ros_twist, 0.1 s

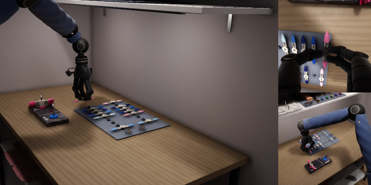R 726 -651 52, -5 -8 -100, 61 79 -10, 9, tips 0 -16 158, 15 16 160, -15 16 160. Base. Camera -592 -1293 534, 92 26 -29, 28 -96 3

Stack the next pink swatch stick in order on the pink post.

twist: {linear: {x: -0.091, y: 0.162, z: 0.108}, angular: {x: 0.00, y: -0.03, z: 0.09}}
gripper: {position: 0.000}
thumb: {thumb_x: 0.000, thumb_y: 0.000, thumb_z: 0.000}
index: {index_x: 0.000, index_y: 0.000, index_z: 0.000}
middle: {middle_x: 0.000, middle_y: 0.000, middle_z: 0.000}
cmd_vel: {linear: {x: 0.000, y: 0.000}, angular: {z: 0.00}}
